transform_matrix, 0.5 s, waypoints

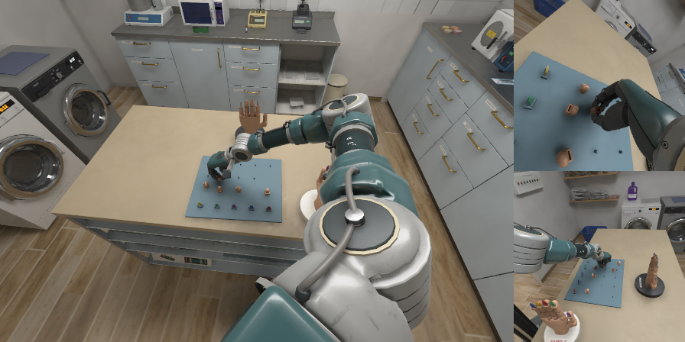R 541 -310 40, 2 1 -100, 92 40 3, 9, tips 15 35 125, 25 59 125, 6 59 125, -10 40 60, -21 40 54. Base. Camera 104 -60 717, 41 -44 -80, -73 -68 0
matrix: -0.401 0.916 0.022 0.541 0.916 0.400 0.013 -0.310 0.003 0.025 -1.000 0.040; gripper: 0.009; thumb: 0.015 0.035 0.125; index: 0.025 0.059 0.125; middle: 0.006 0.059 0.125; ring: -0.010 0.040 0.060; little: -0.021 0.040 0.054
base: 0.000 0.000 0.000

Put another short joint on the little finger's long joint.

matrix: -0.207 0.978 0.023 0.578 0.978 0.207 0.009 -0.383 0.004 0.024 -1.000 0.113; gripper: 0.000; thumb: 0.017 0.048 0.121; index: 0.022 0.052 0.123; middle: 0.006 0.053 0.123; ring: -0.010 0.041 0.057; little: -0.021 0.041 0.051
